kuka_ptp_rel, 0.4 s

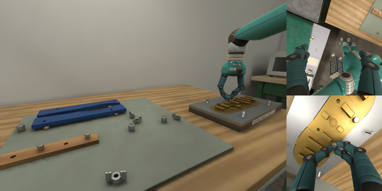R joints 31 98 -44 52 112 -75 -65, 310 -752 900, 0 -1 -100, 87 49 -1, 2, tips 0 -10 145, 12 12 147, -12 6 145. L joints 170 87 -118 93 -48 115 -52, 327 330 1317, 0 0 -100, 0 -100 0, 126, tips 0 75 145, 12 -74 147, -12 -74 147. Torso joints 470. Base. Head -46 16. Camera 173 -67 1068, 67 -69 -28, -72 -70 0

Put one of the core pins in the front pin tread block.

R: PTP_REL {A1 0.76, A2 -1.38, A3 -0.09, A4 -1.58, A5 -0.98, A6 -0.15, A7 -0.53}
R: GRIP(0.0)
R: SET_middle({middle_x 0.0, middle_y -0.1, middle_z 1.0})
